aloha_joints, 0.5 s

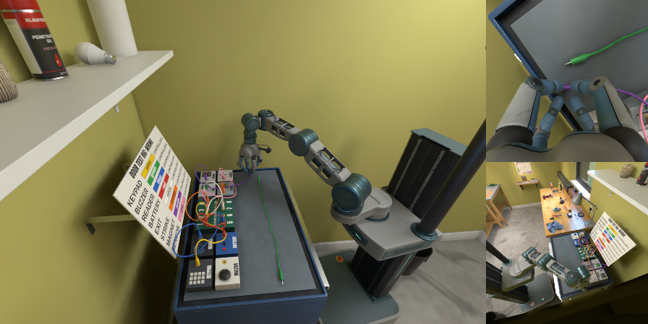R joints -11 70 54 36 -64 90 -3, 525 -347 1006, 0 0 -100, 99 13 0, 25, tips 0 -22 157, 22 0 158, 0 22 157, -22 0 157. Torso joints 595. Base. Camera 771 561 1676, -19 -81 -55, -97 23 -1
[-0.188, 1.225, 0.944, 0.624, -1.113, 1.568, -0.059, 0.16, 0.000, -0.022, 0.157, 0.022, 0.000, 0.158, 0.000, 0.022, 0.157, -0.022, 0.000, 0.157, 0.595, 0.000, 0.000, 0.000]

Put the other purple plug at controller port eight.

[-0.247, 1.294, 1.008, 0.563, -1.144, 1.571, -0.038, 0.15, 0.000, -0.022, 0.157, 0.022, 0.000, 0.157, 0.000, 0.022, 0.157, -0.022, 0.000, 0.157, 0.595, 0.000, 0.000, 0.000]
